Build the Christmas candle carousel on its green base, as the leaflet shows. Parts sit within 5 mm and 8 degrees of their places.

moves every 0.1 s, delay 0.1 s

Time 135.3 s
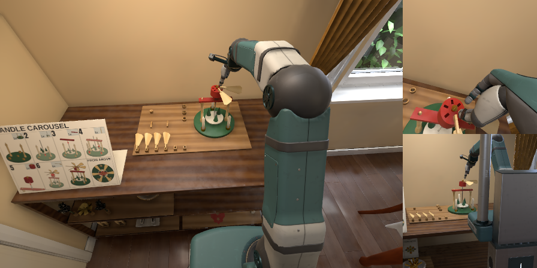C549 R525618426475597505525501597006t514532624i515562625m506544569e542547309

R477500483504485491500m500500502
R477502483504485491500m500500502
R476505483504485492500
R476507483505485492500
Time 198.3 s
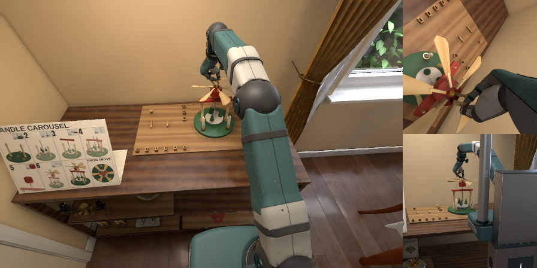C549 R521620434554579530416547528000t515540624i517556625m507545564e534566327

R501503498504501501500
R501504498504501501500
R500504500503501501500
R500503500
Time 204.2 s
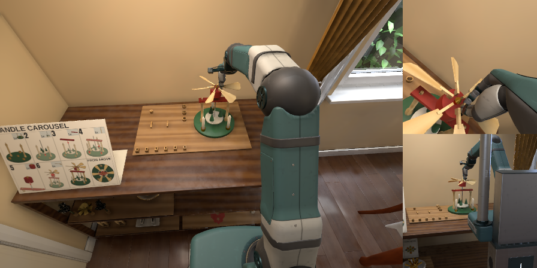C549 R526625428496600502495498600000t515540624i516556625m507545565e541551313

R501499499500505504500
R500500500500504503500
R500500500
hold
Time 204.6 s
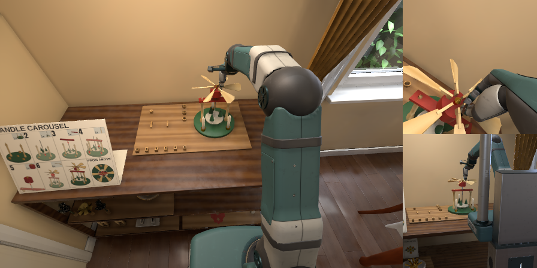C549 R526625428491600503502497600000t515540624i516556625m507545565e541550313

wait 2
Rt500503499i500498499
Rt499500500i500499500
Rt500498500i500502500
Rt500496500i500503500
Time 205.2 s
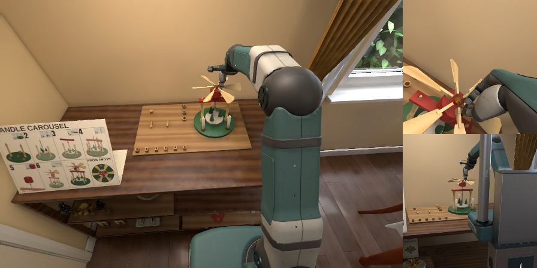C549 R526625428491600503503497600000t515540624i516557625m507545565e541550313

hold
hold
Rt501497500i500499500m500500501
Ri500499500m500500502
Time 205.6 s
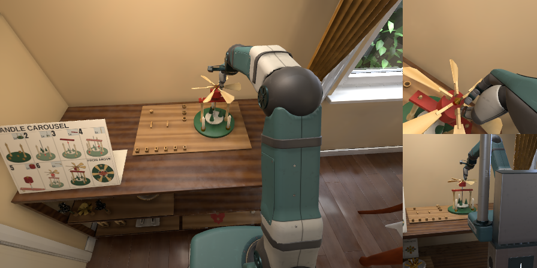C549 R526625428491600503503497600001t515536624i516559625m507545565e541550313

R500497500t500498500
R500493500
R500485500t500490500i499511500m500499503
R500476500t500490500m500498504
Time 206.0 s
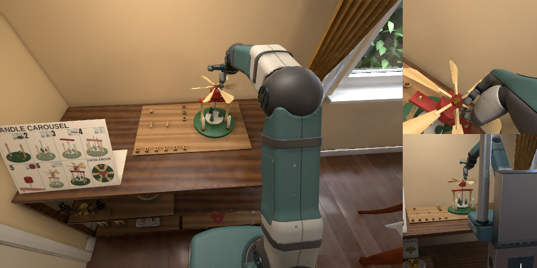C549 R526624428491600503503497600003t515534624i516559625m507545567e541550312

R501469497500499499500t500490500i499511500m499499505
R502465492501496497500t500483500i500517500m499499503
R503470487502493494500t500473500i500526500m500500502
R505482480503489491500i500522500m500500502
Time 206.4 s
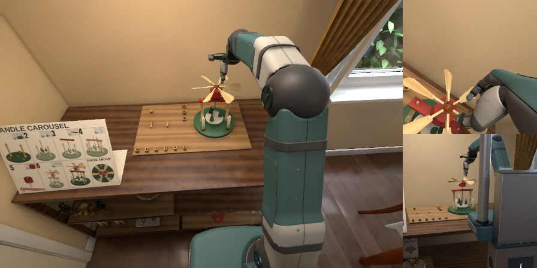C549 R526611426493600504500496600023t515521625i515573625m506543572e542547308

R506492476504487489500i500513500m500501502
R506495475504486489500
R505495475504486488500
R505496475503487488500
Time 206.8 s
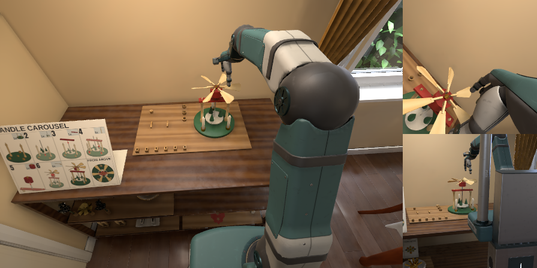C549 R529606417507599509481492598057t515498624i515596626m506544574e543540298

R506496475503487488500
R506496475504487488500
R506496475504487488500
R506496475504487488500
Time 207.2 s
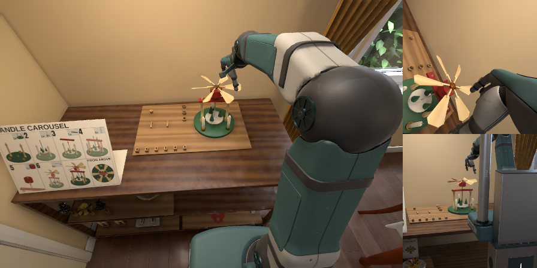C549 R532604406522596519460491591058t515497624i515596626m506544574e544535286

R506496475504487488500
R506496475504488487500
R506496476503489488500
R506497479503490489500
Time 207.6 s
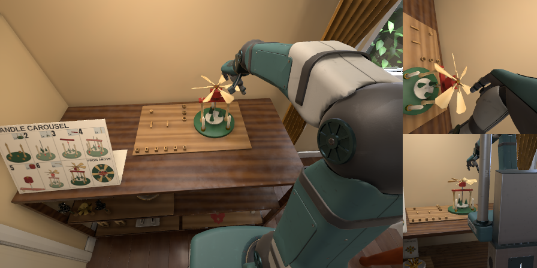C549 R535602396535589531442495581058t515497624i515596626m506544574e545532273

R504498484502492492500
R503499489501495495500
R502499495500498497500
R501499499500499499500
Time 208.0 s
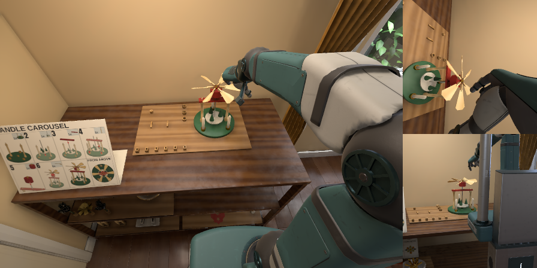C549 R537601389542582539432500573058t515497624i515596626m506544574e546531265

hold
hold
hold
hold
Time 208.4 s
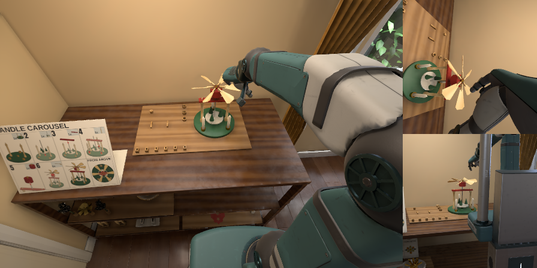C549 R537600389542582539431500573058t515497624i515596626m506544574e546531264

hold
hold
hold
hold
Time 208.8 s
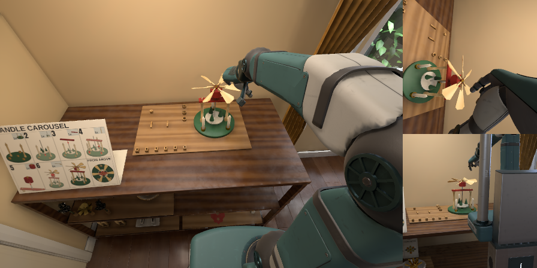C549 R537601389542582539432500573058t515497624i515596626m506544574e546531265

done
